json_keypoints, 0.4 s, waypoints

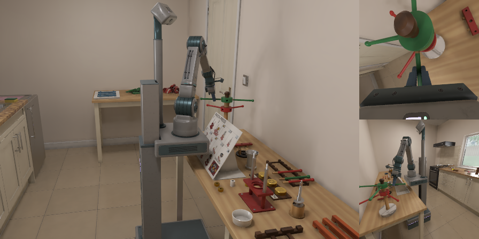R 376 459 288, 34 22 -91, -27 -91 -32, 11. Base. Camera -288 -1566 760, 19 94 -29, 98 -19 1
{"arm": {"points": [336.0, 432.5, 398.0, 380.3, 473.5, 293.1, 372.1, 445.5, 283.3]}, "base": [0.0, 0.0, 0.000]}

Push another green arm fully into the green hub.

{"arm": {"points": [360.7, 510.0, 394.9, 380.8, 467.8, 283.9, 375.5, 450.1, 291.5]}, "base": [-0.1, 0.0, 0.000]}
